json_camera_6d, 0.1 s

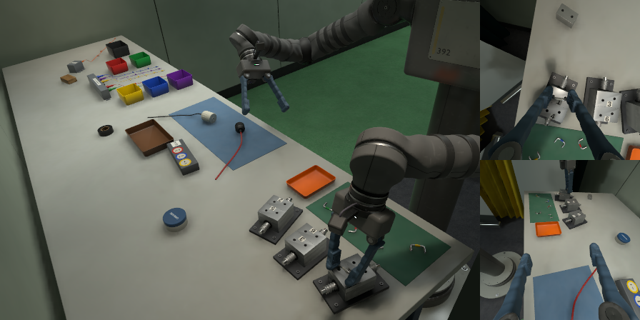R 79 -156 1052, 26 93 -27, -89 12 -44, 124. L 203 215 680, -10 88 46, -58 -43 69, 31. Camera 667, -11 -80 -59
{"right": {"position": [0.079, -0.156, 1.052], "rotation": [0.378, -0.357, -0.854, -0.888, 0.121, -0.443], "gripper": 0.124}, "left": {"position": [0.203, 0.215, 0.680], "rotation": [-0.809, 0.200, -0.552, -0.579, -0.430, 0.693], "gripper": 0.031}}

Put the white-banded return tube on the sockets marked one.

{"right": {"position": [0.079, -0.156, 1.051], "rotation": [0.378, -0.357, -0.854, -0.888, 0.121, -0.443], "gripper": 0.124}, "left": {"position": [0.203, 0.217, 0.681], "rotation": [-0.810, 0.201, -0.552, -0.579, -0.430, 0.693], "gripper": 0.042}}
